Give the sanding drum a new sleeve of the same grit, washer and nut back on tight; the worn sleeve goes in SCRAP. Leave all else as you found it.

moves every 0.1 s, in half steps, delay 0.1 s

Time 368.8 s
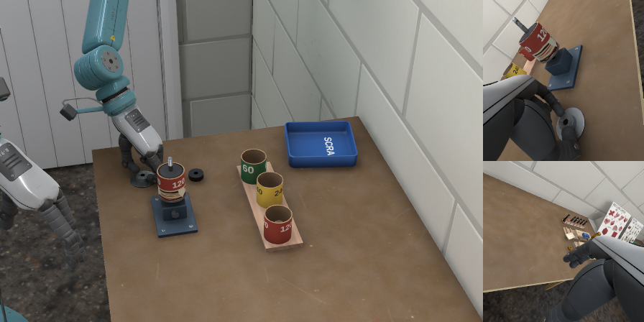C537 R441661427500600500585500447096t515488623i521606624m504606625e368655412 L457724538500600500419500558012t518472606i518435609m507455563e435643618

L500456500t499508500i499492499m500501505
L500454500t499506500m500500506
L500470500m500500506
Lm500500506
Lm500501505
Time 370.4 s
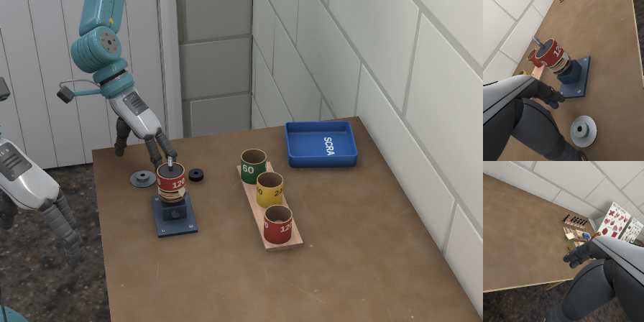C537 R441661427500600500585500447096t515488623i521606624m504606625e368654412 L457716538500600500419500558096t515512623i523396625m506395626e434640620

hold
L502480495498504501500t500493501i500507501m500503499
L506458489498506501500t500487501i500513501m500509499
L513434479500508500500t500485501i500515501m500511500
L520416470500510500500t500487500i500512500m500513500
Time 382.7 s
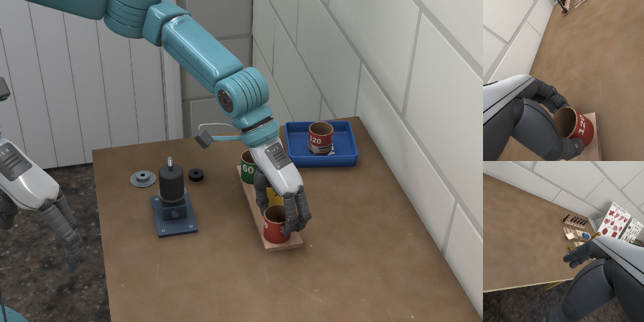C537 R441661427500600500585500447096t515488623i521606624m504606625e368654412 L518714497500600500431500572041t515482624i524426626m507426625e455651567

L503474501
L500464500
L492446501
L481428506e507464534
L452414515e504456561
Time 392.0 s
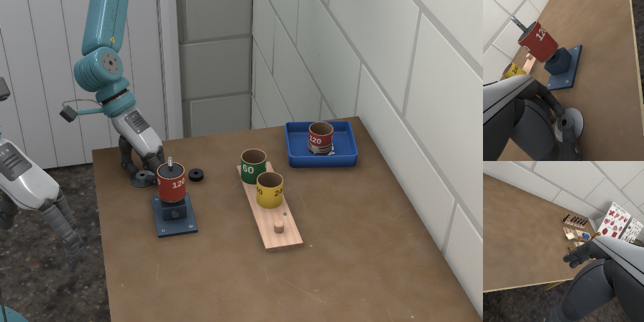C537 R441661427500600500585500447096t515488623i521606624m504606625e368654412 L457726537500600500419500558011t517473607i518438608m506456574e435645617

Lt500499498i500502498
Lt500497497i501504497m500500497
Lt500495497i501505497
L500492500m500500497
L500482500t500495499i501507498m500500497
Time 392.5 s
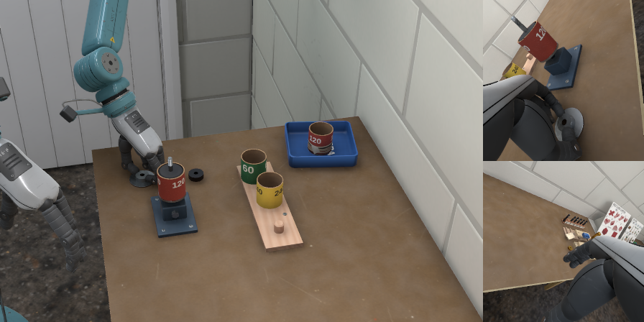C537 R441661427500600500585500447096t515488623i521606624m504606625e368654412 L457726537500600500419500558010t518471606i518437608m506456571e435644618

L502468499500504500500m500500497
L503452497500506500500i501508497m500500497
L507426491500506500500
L512404482500506500500m500500497
L519392468500508500500
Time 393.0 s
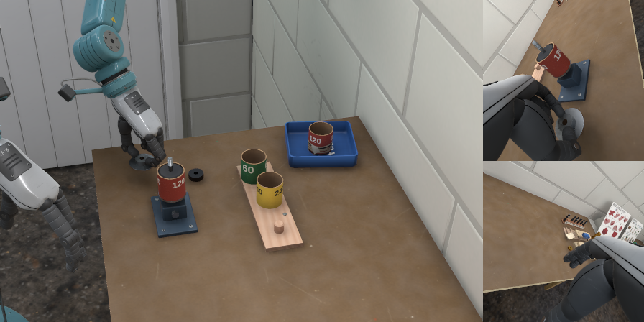C537 R441661427500600500585500447096t515488623i521606624m504606625e368654412 L458710535500600500421500562009t518471607i518438609m506456567e434638620

L528392454500510500500e524478479
L539402436500510500500m500500497
L549420425500510500500
L550452423500510500500
L544482430500508500500t499496497m500499499
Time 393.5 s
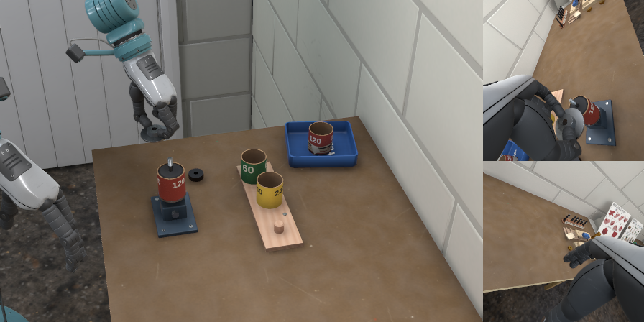C537 R441661427500600500585500447096t515488623i521606624m504606625e368655412 L469687519500600500427500569009t518471607i518438609m506456563e444636609

L529510451500506500500
L515526474500506500500
L507526491
L502516499
L501508502
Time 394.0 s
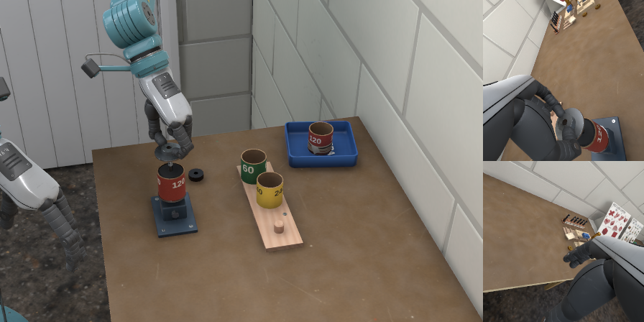C537 R441661427500600500585500447096t515488623i521606624m504606625e368655412 L473691512500600500430499572010t518471607i518438609m506455563e448639602

hold
L500500500
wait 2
L500504500
L500508500
L500508500
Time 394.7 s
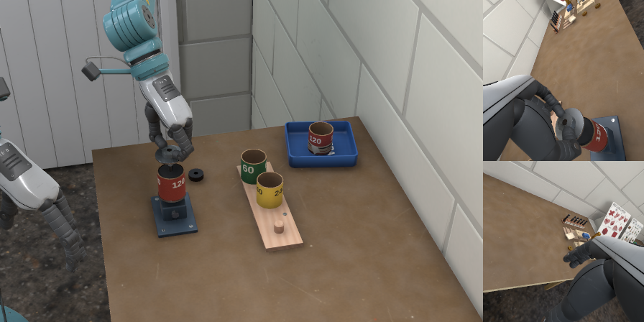C537 R441661427500600500585500447096t515488623i521606624m504606625e368655412 L473693512500600500430500572010t518471607i518438609m506455563e448640602

L497506499
L498506501
L500506500
hold
hold
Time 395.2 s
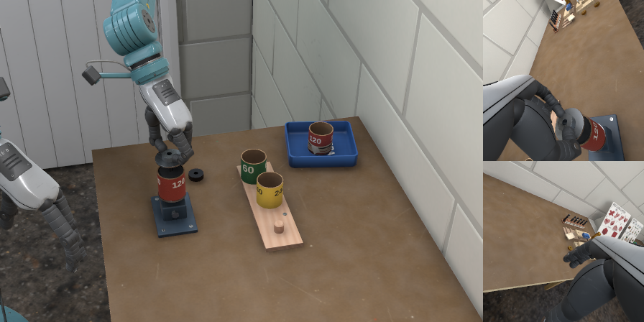C537 R441661427500600500585500447096t515488623i521606624m504606625e368655412 L473694512500600500430500572010t518471607i518438609m506455563e448640602

hold
L500510500
L500520500
L498524501
L498522501
L500518500
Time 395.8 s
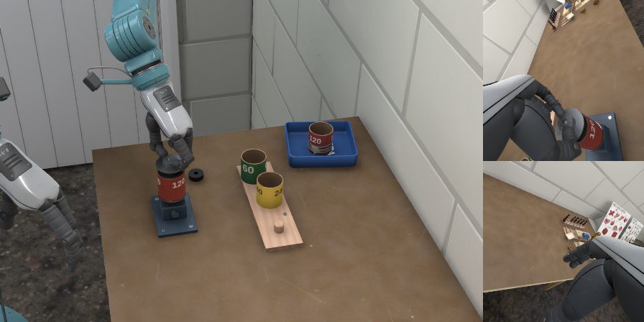C537 R441661427500600500585500447096t515488623i521606624m504606625e368655412 L473698512500600500430500571010t518471607i518438609m506455563e448642602

L500512500
hold
L500502500
hold
hold
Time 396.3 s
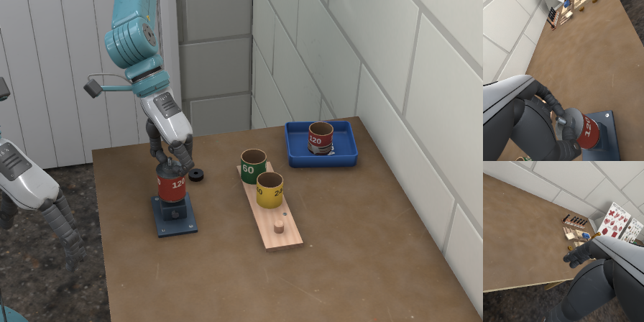C537 R441661427500600500585500447096t515488623i521606624m504606625e368655412 L473700512500600500430500572010t518471607i518438609m506455563e447642602

L500500500t500498499i501504498
Lt500500501i500501500
L500498500t500501500i500499500
L500496500t500502500i500498500
L500488500t500503500i500498500
L500478500t500503500i500497500
L500468500t499508499i499491499m500501504
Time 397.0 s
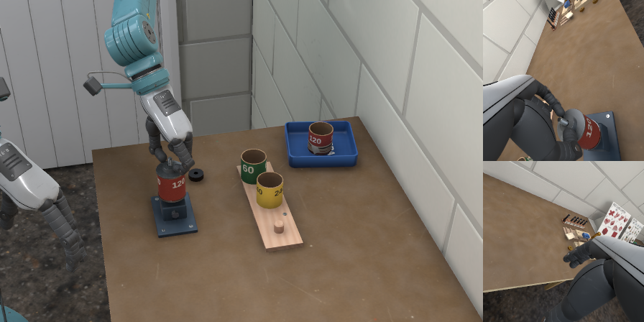C537 R441661427500600500585500447096t515488623i521606624m504606625e368655412 L473698512500600500430500572014t518474608i518435609m506455563e447642602

L501462502t498511501i498488499m500502507
L507462521500492500500t498508500m500501509
L516468543500484500500
L524496573500478500500t500500499m500499504
L529530592500476500500m500500502
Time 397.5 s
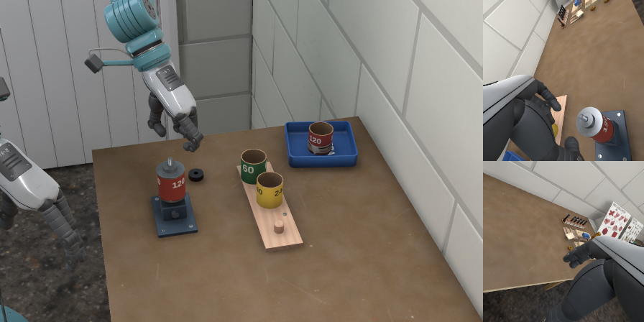C537 R441661427500600500585500447096t515488623i521606624m504606625e368655412 L476690521500600500423500564029t516484607i516423608m506457572e444638609

L529568590500472500500m500500502
L524592574500472500500
L517604551500472500500e492516506
L510604530500474500500
L505582513499478498500
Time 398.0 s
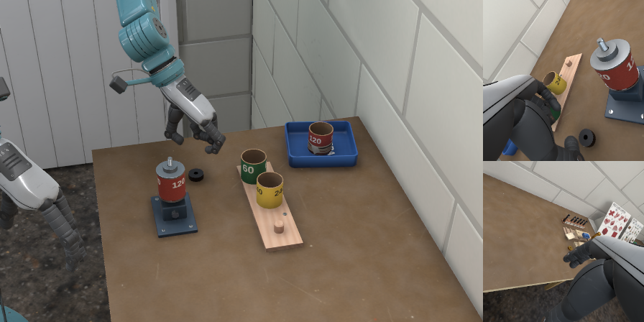C537 R441661427500600500585500447096t515488623i521606624m504606625e368654412 L482713538500600500410500543029t516484607i516423608m506457574e439641615

L500558504500482500500
L500534500500488500500
L500520500
L500508500
hold
